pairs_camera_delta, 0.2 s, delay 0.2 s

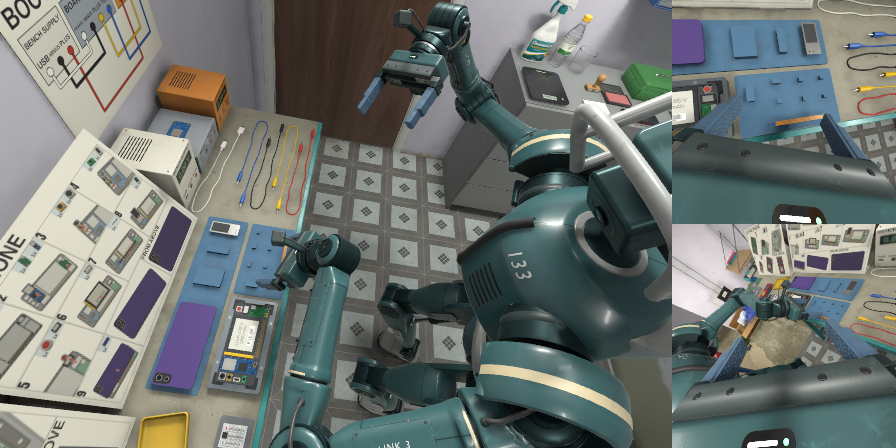R 95 -208 627, -56 83 -3, -65 -42 63, 110. L -131 82 745, -65 13 75, 44 -74 51, 110. Base. Camera 750, 14 -51 -85

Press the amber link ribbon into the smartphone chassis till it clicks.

R: position x=+0 y=+0 z=+0 | L: position x=+9 y=-19 z=+25 rotation rx=+1.6 ry=-7.3 rz=-13.1
